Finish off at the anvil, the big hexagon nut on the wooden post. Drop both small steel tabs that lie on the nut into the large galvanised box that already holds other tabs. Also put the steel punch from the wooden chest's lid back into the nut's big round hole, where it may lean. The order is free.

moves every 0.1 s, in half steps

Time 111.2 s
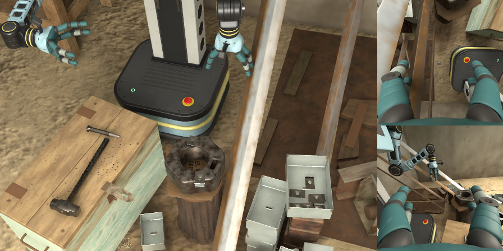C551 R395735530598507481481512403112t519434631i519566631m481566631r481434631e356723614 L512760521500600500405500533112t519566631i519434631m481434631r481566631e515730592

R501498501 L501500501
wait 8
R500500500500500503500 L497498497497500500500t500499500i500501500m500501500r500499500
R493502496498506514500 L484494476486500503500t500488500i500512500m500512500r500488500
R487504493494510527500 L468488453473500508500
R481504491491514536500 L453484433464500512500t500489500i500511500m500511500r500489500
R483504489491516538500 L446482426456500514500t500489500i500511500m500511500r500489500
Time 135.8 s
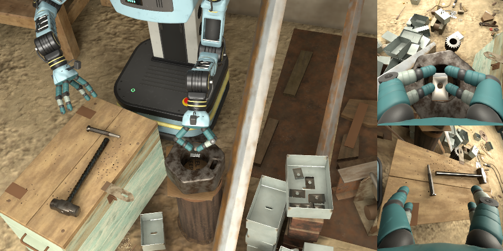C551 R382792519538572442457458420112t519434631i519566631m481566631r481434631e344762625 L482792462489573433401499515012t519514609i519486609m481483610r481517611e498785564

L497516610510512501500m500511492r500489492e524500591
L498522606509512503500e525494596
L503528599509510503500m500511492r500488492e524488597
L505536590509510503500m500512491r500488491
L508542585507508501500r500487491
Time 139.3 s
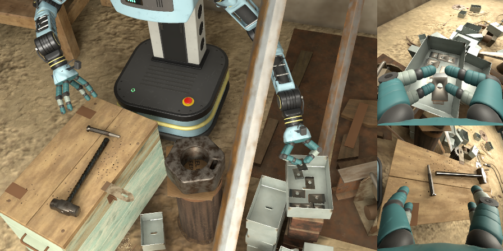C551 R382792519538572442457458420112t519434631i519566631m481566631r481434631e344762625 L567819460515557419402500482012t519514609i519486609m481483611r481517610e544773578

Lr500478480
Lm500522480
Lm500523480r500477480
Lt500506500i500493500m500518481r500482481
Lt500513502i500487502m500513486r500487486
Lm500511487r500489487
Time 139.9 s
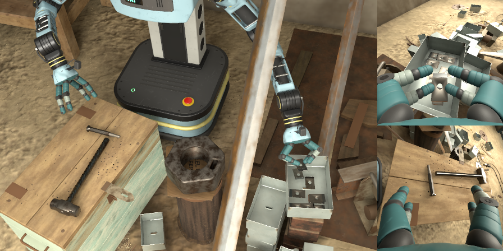C551 R382792519538572442457458420112t519434631i519566631m481566631r481434631e344762625 L567819459514557419402500482027t519522610i519479610m481482609r481517608e544773578

Lm500510488r500490489
Lm500509491r500492492
Lm500508492r500494493
Lm500506494r500495495
Lm500505496r500496497
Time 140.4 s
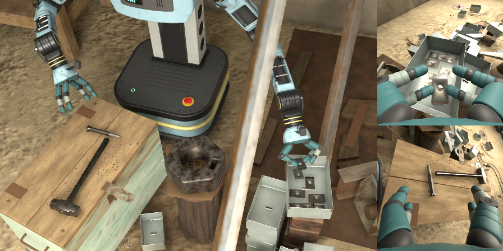C551 R382792519538572442457458420112t519434631i519566631m481566631r481434631e344762625 L567819459514557419402500482037t519527611i519473611m481482605r481518606e544773578

Lm500503498r500498499
Lm500501500r500499500
Lm500500501r500501501
Lm500498502r500502502
Lm500496503r500504503
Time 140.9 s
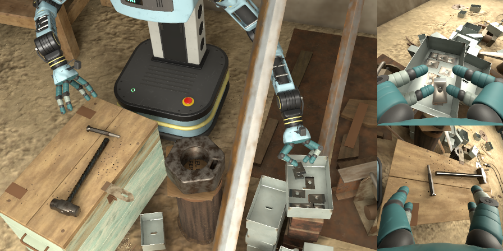C551 R382792519538572442457458420112t519434631i519566631m481566631r481434631e344762625 L567819459514557419402500482037t519527611i519473611m481482607r481519607e544773578

Lm500493504r500507504
Lm500492504r500507504
Lr500506503
hold
hold
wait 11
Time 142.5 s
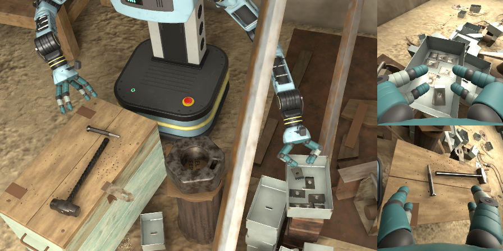C551 R382792519538572442457458420112t519434631i519566631m481566631r481434631e344762625 L567819459514557419402500482037t519527611i519473611m481473611r481527611e544773578

R503520494510500507500t500512500i500488500m500488500r500512500 L505488521497498503500
R505540489520500511500 L507478545493496504500
R511552480527502515500t500511500i500489500m500489500r500511500 L505478571493494504500
R518550478529502516500t500510499i500490499m500490499r500510499 L498486584494494503500e487486584
R522542477529502516500t500511498i500489499m500489499r500511499 L492496586
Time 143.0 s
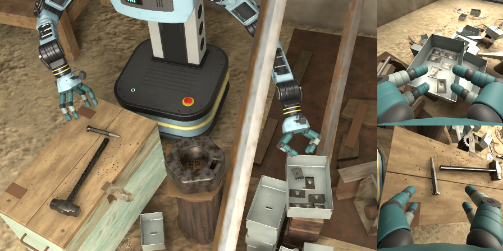C551 R383800516531582453459467415089t519448631i519553631m481553631r481447631e346766615 L567816470516555418402497480037t519527611i519473611m481473611r481527611e542772588

R523532478529502519500t500511494i500489496m500489496r500511496 L488500580499500499500
R525522480530500523500t500514486i500488489m500488489r500512489 L483498567503504497500
R525518480532498525500t500516483i500483482m500483482r500517482 L484496554506508497500
R526514481532498525500t500513486i500485484m500485484r500515484 L490496534506506497500
R525514482532498525500t500510490i500489487m500489487r500512487 L495498517
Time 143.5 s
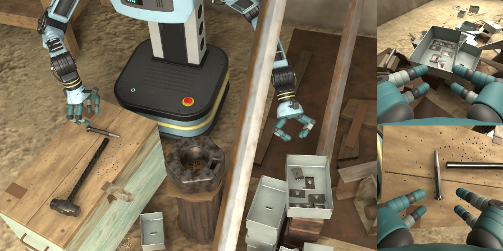C551 R389807512516595474464481409045t519470614i519532617m481532617r481468617e352770595 L564815484515556418402499482037t519527611i519473611m481473611r481527611e541767601

R525512482530498526500t500503496i500492492m500492492r500508492
R522510482530496526500t500502498i500497497m500497497r500502497
R521510484530496526500t500502499i500497498m500497498r500502498
R521508487529496525500i500497499m500497499r500503499
R514504491520498516500t500507496i500490495m500490495r500510495
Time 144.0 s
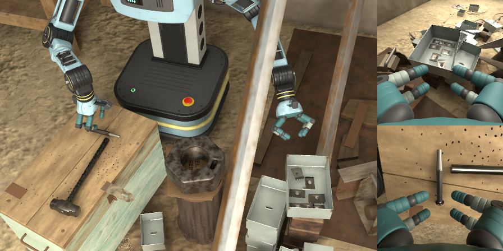C551 R393810509497600498469497405033t519476610i519525610m481525610r481475610e361769577 L564815484515556419402499482037t519527611i519473611m481473611r481527611e541767602

Rt500502498i500497498m500497498r500504498
Rt500499500i500502500m500502500r500499500
hold
hold
hold
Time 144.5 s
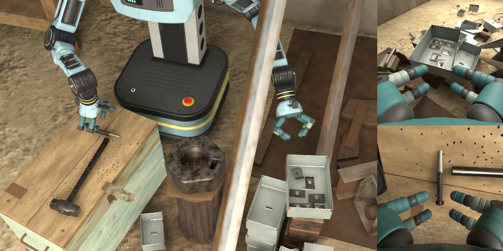C551 R394810508494600502469500405032t519476609i519524609m481524609r481477609e363768574 L564815484514556419402499482037t519527611i519473611m481473611r481527611e541766602

hold
Rr500499500
R499500501
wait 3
R493522504
R486544506499502501500
R486562506
R492564506
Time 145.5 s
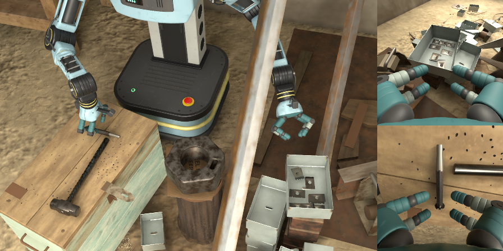C551 R392816509493600502468500405032t519476609i519524609m481524609r481476609e363769576 L564815484514556419402499482037t519527611i519473611m481473611r481527611e541766602

R496554504
R499540501
R499522501
R501510501
hold
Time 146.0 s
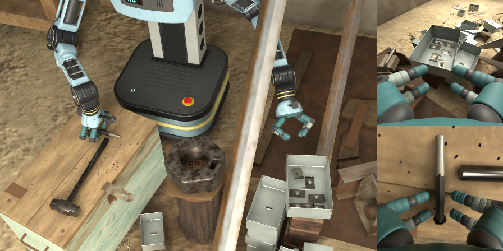C551 R392824509493600502468499405032t519476608i519524609m481524609r481476609e364771577 L564815484514556419402499482037t519527611i519473611m481473611r481527611e541766602

Ri500500501
hold
Rt500505501i500495501m500495500r500505500
hold
R499504501
Rt500504500i500495500m500495500r500505500
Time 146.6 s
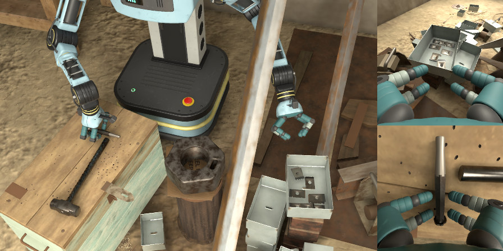C551 R392824509494600501468499405023t519481608i519520609m481520609r481480609e364771578 L564815484514556419402499482037t519527611i519473611m481473611r481527611e541766602

Rt500504500i500496500m500495500r500505500
Rt500504501i500496501m500495500r500505500
Rt500504501i500496501m500495500r500505500
Rt500504501i500496501m500495500r500505500
Rt500504501i500500501m500501500r500499500
Rt500501499i500499499m500498498r500502498
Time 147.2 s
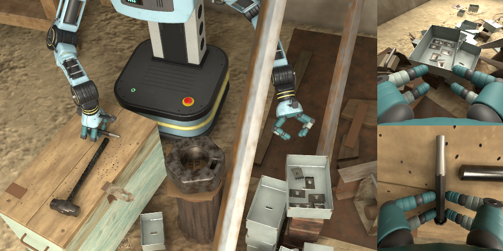C551 R392824509494600502468499405013t519486609i519515609m481515610r481485610e363771578 L564815484514556419402499482037t519527611i519473611m481473611r481527611e541766602

Rt500502498i500495497m500494496r500506496
Rt500504497i500491495m500490494r500509494
R500500500t500505497i500492495r500509494
R500490500i500493496
R500478500r500508495
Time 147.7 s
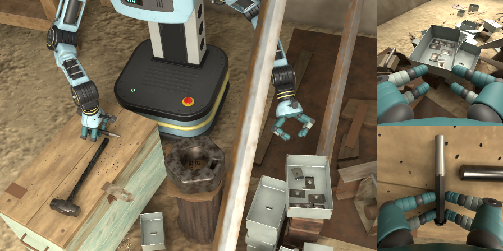C551 R392824509493600502468500405011t519486608i519514608m481513608r481486608e363771578 L564815484514556419402499482037t519527611i519473611m481473611r481527611e541766602

R500458500t500503498i500495497m500494496r500507496
R500448500t500502499i500496498m500495497r500506497
R499458501i500495497
Rt500503498m500493496r500507496
Rt500504497i500493496m500493495r500508495
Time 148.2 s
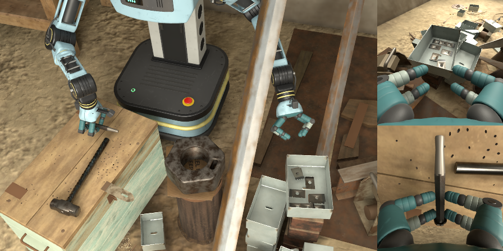C551 R392816509493600502468499405011t519486608i519514608m481514609r481486609e362770577 L564815484514556419402499482037t519527611i519473611m481473611r481527611e541766602

R500496500i500493495m500492494
hold
R501494499m500492495
R504478490493490507500
R511460480483480515500
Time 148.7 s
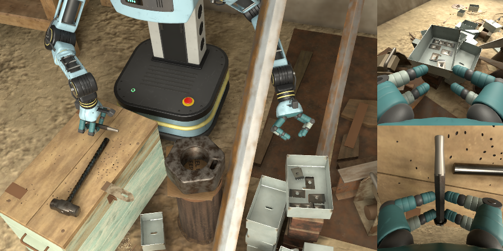C551 R392814508491600499471497404011t519486608i519514608m481513608r481486609e362769576 L564815484514556419402499482037t519527611i519473611m481473611r481527611e541766602

R526448472477472522500
R546446466475470523500
R570446461475470526500
R587448461475472526500
R595454466474472525500
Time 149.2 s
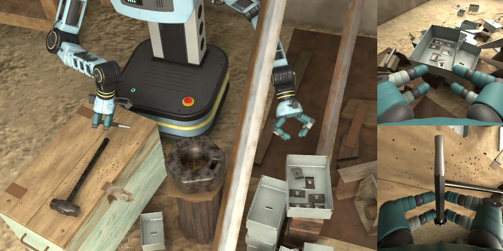C551 R405803499474594477496475403011t519486608i519513608m481513608r481486609e367766568 L564815484514556419402499482037t519527611i519473611m481473611r481527611e541766602

R594462474474472525500
R583468485474472525500e537484467
R569472491475470523500
R555474494474470522500
R546474492475468520500
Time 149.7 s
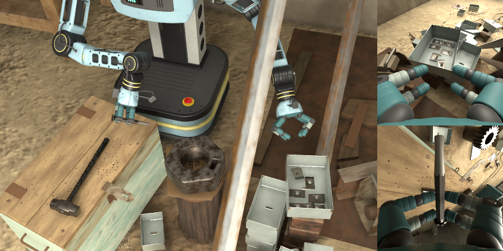C551 R421796495466581452523458412011t519486608i519513608m481513608r481486609e375763561 L564815484514556419402499482037t519527611i519473611m481473611r481527611e541766602

R542472485475468520500
R542472479478466520500
R545472471478466520500
R547470465478466520500
R549468461476466519500
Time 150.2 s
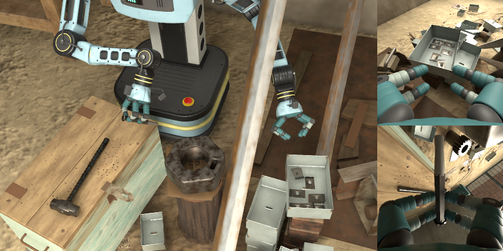C551 R431790489469565431552451430011t519486608i519513608m481513608r481486609e378759557 L564815484514556419402499482037t519527611i519473611m481473611r481527611e541766602

R553468459476464519500
R554468458478464520500
R555468456478464520500e516470474
R557468455479464519500e518468476
R557470455478464518500e516470477
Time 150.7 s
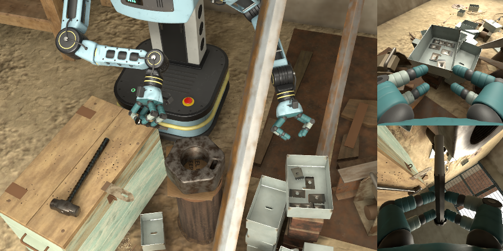C551 R444783478481548414575451456011t519486608i519513608m481513608r481486609e382754551 L564815484514556419402499482037t519527611i519473611m481473611r481527611e541766602

R557470458478464518500
R557474460479464519500
R556476462479464519500
R554478463479464519500
R553482468478464520500
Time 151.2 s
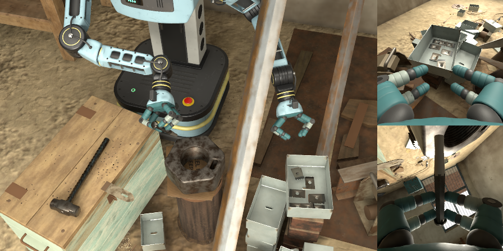C551 R458777469499531405590459486011t519486608i519513608m481513608r481486609e387748547 L564815484514556419402499482037t519527611i519473611m481473611r481527611e541767602

R553486470478464520500i500494496r500509494
R550490476479464519500
R548494479479464519500e508480491
R545500485479462519500e508482491
R542506488479462519500
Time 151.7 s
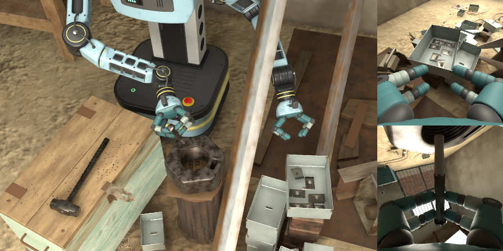C551 R470776463522516404595474518011t519486608i519513608m481513608r481487609e390745545 L564815484514556419402499482037t519527611i519473611m481473611r481527611e541766602

R538516495479464519500
R535524498479464519500
R531536502479466519500
R527550504479466519500
R520562508485472516500
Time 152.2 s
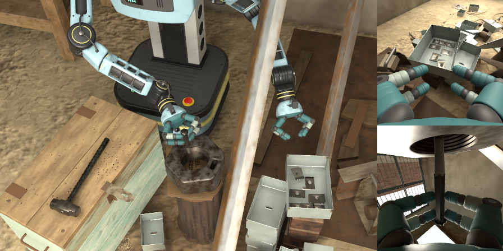C551 R478783463545506411589493545011t519486608i519513608m481513608r481487609e393746546 L564815484514556419402499482037t519527611i519473611m481473611r481527611e541766602

R513568510488478513500
R504560507493488507500
R502546504
R500526503
R500512503500498500500
